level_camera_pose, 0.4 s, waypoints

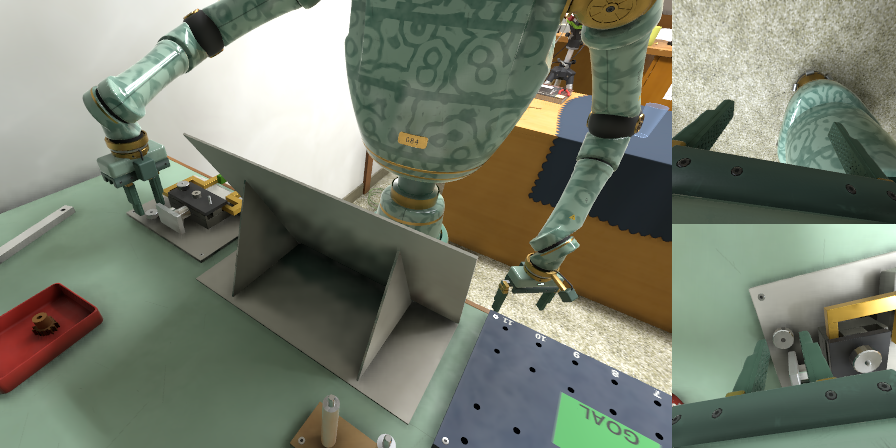R -372 434 606, 0 100 0, 57 0 82, 36. L 498 690 579, 0 100 0, -100 0 -8, 110. Base. Camera 1277, 3 61 79, 100 -4 0
R407609401500600500557500582036 L625673395500600500400500492110 B500500500

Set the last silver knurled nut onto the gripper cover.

R407614401500600500557500582036
